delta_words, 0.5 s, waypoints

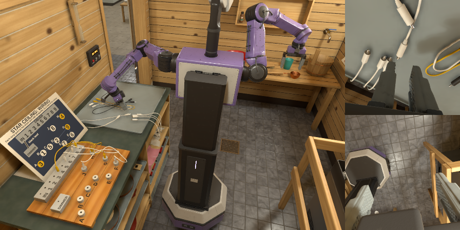R 735 662 1334, 0 100 0, 97 0 -24, 94. L -316 940 1283, 35 93 11, -31 1 95, 23. Base. Camera 1023, 0 62 79, 100 -1 0

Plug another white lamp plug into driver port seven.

R left 1 L right 5 down 56 near 1 tipaway 6 cw 8 tipright 21 B500500500
